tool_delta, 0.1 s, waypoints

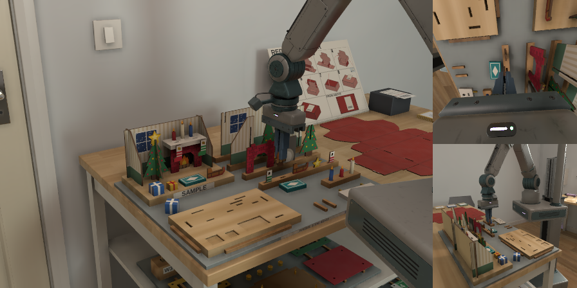R 168 452 1107, 0 100 0, -57 0 82, 3. Camera 549, 0 36 93, 100 -1 0

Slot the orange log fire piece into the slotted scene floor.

R547485490500500500497
